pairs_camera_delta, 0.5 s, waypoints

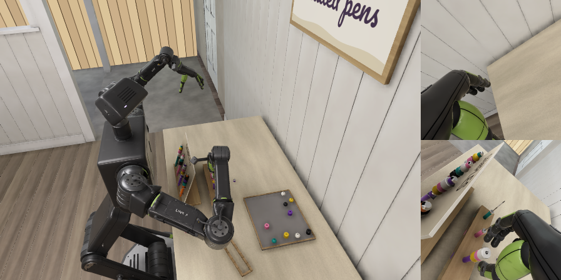R 14 148 1249, 5 79 62, -18 -60 78, 30, tips 15 24 125, 24 69 125, 6 69 125, -10 41 61, -21 39 56. L -101 -272 1471, 5 79 62, -95 22 -21, 96, tips 15 12 123, 21 -106 124, 4 -106 125, -13 -107 122, -28 -104 102. Base. Camera 1035, -5 -79 -62

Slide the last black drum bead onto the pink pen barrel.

R: position x=+60 y=+5 z=-41 rotation rx=+0.3 ry=+5.9 rz=+4.6 thumb thumb_x=+0 thumb_y=+0 thumb_z=+0 index index_x=+0 index_y=+0 index_z=+0 middle middle_x=+0 middle_y=+0 middle_z=+0 ring ring_x=+0 ring_y=-1 ring_z=+5 little little_x=+1 little_y=+0 little_z=+3 | L: position x=+0 y=+0 z=+0 rotation rx=+0.1 ry=+0.0 rz=-0.1 thumb thumb_x=+0 thumb_y=+0 thumb_z=+0
